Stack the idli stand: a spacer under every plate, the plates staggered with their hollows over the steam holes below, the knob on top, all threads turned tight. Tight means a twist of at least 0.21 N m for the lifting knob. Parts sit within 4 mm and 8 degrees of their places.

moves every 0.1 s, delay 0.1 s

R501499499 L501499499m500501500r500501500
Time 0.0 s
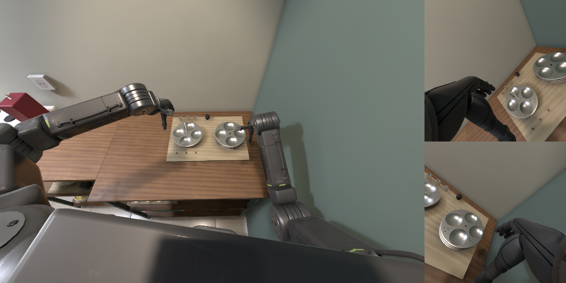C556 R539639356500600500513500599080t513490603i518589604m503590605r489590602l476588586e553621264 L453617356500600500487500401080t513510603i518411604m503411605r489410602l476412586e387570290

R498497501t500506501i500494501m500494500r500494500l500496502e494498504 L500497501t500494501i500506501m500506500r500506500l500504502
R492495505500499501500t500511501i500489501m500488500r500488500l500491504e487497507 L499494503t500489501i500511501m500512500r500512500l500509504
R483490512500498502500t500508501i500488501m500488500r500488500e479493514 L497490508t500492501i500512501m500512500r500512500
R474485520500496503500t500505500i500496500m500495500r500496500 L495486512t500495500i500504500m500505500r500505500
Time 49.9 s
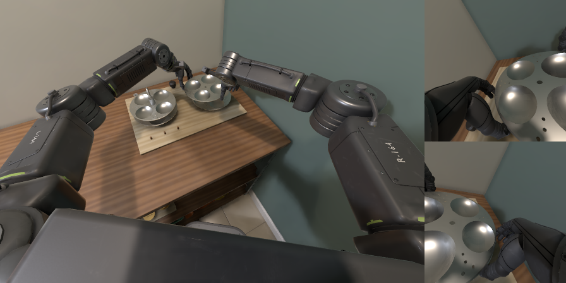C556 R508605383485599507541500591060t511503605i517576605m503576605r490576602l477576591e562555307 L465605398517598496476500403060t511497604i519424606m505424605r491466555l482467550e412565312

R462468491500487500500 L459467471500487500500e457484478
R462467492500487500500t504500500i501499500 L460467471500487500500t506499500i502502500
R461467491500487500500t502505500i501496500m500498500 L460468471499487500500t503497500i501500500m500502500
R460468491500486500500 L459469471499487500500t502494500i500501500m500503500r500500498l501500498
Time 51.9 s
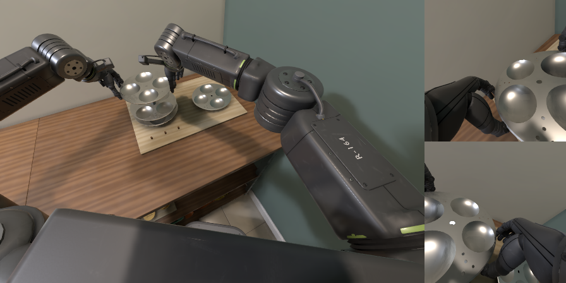C556 R459590374483599498486500599058t510505604i517576605m503575605r490576602l477576591e531550306 L415590365517598505530500405056t510494604i519424605m505427605r492466552l482467547e375554275

Lt502500500r500499499
R500500498i501499500 L502500499t502500500i501501500r500500501l500500501
R501502498 L503501500t503500500m500499500
R501504498t503500500 L503503500t503500500
R501505498 L503504500r500500501l501500501
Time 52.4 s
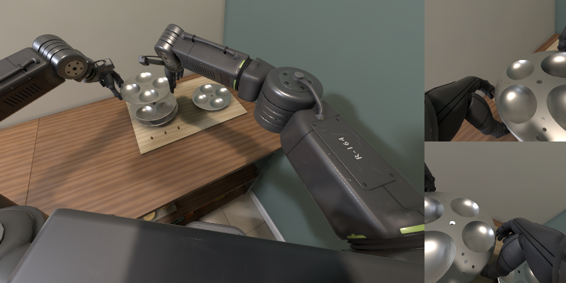C556 R459590374483599498486500599059t510504604i517576605m503575605r490576602l477576591e531550306 L415591365517598505530500405058t510496604i519424605m505426605r492466552l482467547e375554275

R500505497 L502505499r500500501
R500505497 L502505499
R500504497 L502504499t503500500r500500501l500500501
Lm500499500
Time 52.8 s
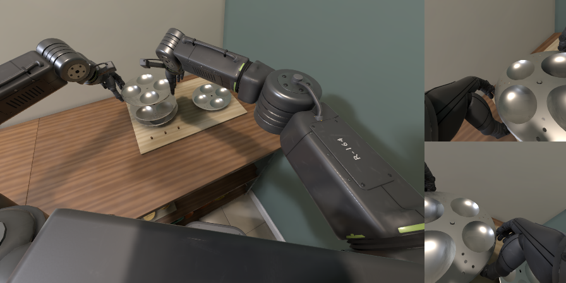C556 R459592374483599498486500599059t511504604i517576605m503575605r490576602l477576591e531551306 L415593365517598505530499405058t510496604i519424605m505426605r492466553l482467548e376554275

L502500499
hold
Rm500501500
hold
R500500498 L502500499
R500505498t502500500i501500500 L502505499t502500500i501500500r500500501l500500501
R500511498t502498500i501501500m500501500r500501500l500502499 L502511499t502501500i501499500m500498500
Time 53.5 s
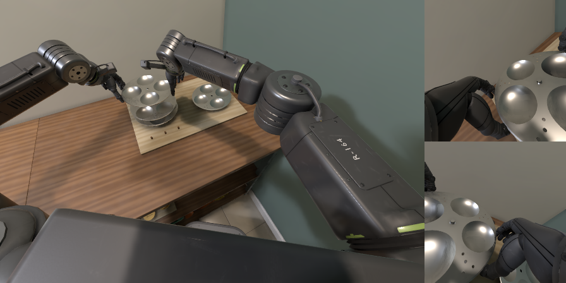C556 R459593374483599498486500599059t511504604i517576605m503575605r490576602l477576591e531552306 L415593365517598505530500405059t510497604i519424605m505425605r492466554l482467549e375555275

R499518498i501502500m500502500r500502500l500503499 L502518499t502502500i501498500
R499522498t502498500 L502523499m500498500r500500501
R500522498t503498500 L502522499t503502500
R501518498 L501517499t504502501
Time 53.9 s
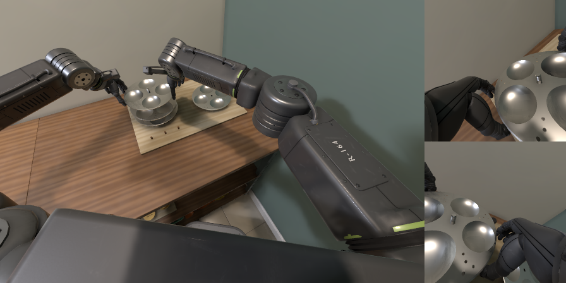C556 R459599375483599498486500599062t510502604i517577605m503577605r489578602l477579590e531556306 L415600365517598505530499405062t510498604i519423605m505423605r492466555l482467550e376556275

R504511498t503498501 L498510498t504502501i501499501
R508504499t504498501e505500501 L495504497t504502501
R510501500500501500500 L492501497
R511499500t501500500 L491499497t502500500i500501500
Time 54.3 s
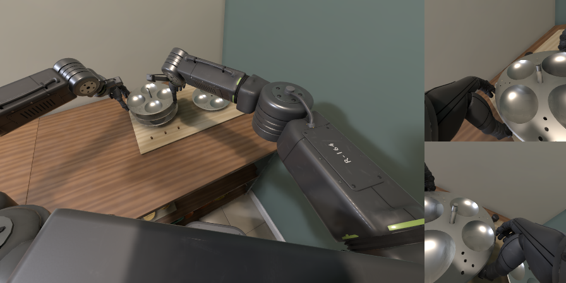C556 R460603375483599498486500599065t513500605i518578605m503577605r489578602l477579590e532557306 L414603365517598505530500405065t513500605i520421606m505423605r492466556l482467550e375556274

R508499500t499501500 L493499498t499499499
L496499498
R503499499 Lt498499500
hold
